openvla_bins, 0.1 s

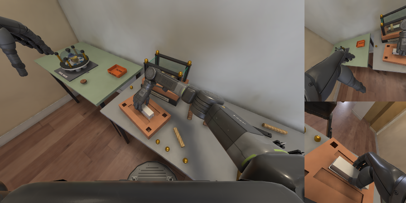R -58 36 675, -3 59 80, -68 58 -45, 33, tips 16 18 125, 21 66 126, 4 65 125, -12 64 122, -28 62 109. L -357 -127 326, 0 62 78, 0 78 -62, 96, tips 15 12 123, 21 -106 124, 4 -106 125, -13 -107 122, -28 -104 102. Base. Head 0 51. Camera 650, 0 -62 -79

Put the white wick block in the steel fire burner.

128 129 130 126 129 126 48 128 128 128 128 128 128 128 128 128 128 128 128 128 128 128 128 128 128 128 128 128 255 128 128 128 128 128 128 128 128 128 128 128 128 128 128 128 128 128 128 128 128
